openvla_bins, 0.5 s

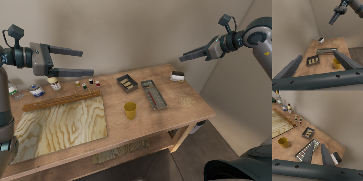R 238 -166 573, -53 4 85, 66 -61 44, 28. L -217 -118 486, 72 -8 69, 54 69 -48, 128. Camera 648, 0 -70 -72

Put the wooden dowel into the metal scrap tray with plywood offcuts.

94 154 213 117 85 67 55 128 128 128 128 128 128 255
